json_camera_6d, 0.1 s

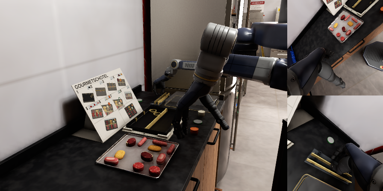R 104 -13 1603, 1 95 32, -89 -14 43, 13, tips 15 33 124, 23 61 125, 6 61 126, -10 40 66, -22 39 59. L 159 90 631, 34 94 10, 78 -22 -58, 96, tips 15 12 123, 21 -106 124, 4 -106 125, -13 -107 122, -28 -104 102. Base. Camera 549, -3 -95 -31
{"right": {"position": [0.104, -0.013, 1.603], "rotation": [-0.451, 0.288, -0.845, -0.893, -0.136, 0.430], "gripper": 0.013, "thumb": [0.015, 0.033, 0.124], "index": [0.023, 0.061, 0.125], "middle": [0.006, 0.061, 0.126], "ring": [-0.010, 0.040, 0.066], "little": [-0.022, 0.039, 0.059]}, "left": {"position": [0.159, 0.090, 0.631], "rotation": [0.522, -0.273, 0.808, 0.782, -0.225, -0.581], "gripper": 0.096, "thumb": [0.015, 0.012, 0.123], "index": [0.021, -0.106, 0.124], "middle": [0.004, -0.106, 0.125], "ring": [-0.013, -0.107, 0.122], "little": [-0.028, -0.104, 0.102]}, "base": [0.000, 0.000, 0.000]}

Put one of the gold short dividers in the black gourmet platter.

{"right": {"position": [0.104, 0.001, 1.607], "rotation": [-0.443, 0.289, -0.849, -0.897, -0.132, 0.423], "gripper": 0.013, "thumb": [0.015, 0.033, 0.124], "index": [0.023, 0.060, 0.125], "middle": [0.006, 0.061, 0.126], "ring": [-0.010, 0.040, 0.066], "little": [-0.021, 0.038, 0.059]}, "left": {"position": [0.159, 0.090, 0.631], "rotation": [0.522, -0.273, 0.808, 0.782, -0.225, -0.581], "gripper": 0.096, "thumb": [0.015, 0.012, 0.123], "index": [0.021, -0.106, 0.124], "middle": [0.004, -0.106, 0.125], "ring": [-0.013, -0.107, 0.122], "little": [-0.028, -0.104, 0.102]}, "base": [0.000, 0.000, 0.000]}
